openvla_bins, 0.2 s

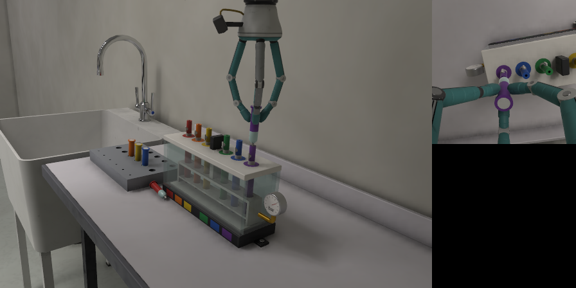R 76 -52 698, -1 95 32, 3 -32 95, 11, tips 0 -12 198, 10 6 199, -10 6 199. Base. Camera 411, 5 -95 -30

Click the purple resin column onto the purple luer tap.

128 130 128 128 128 128 0 128 128 128 128 128 128 128 128 128 128 128 128
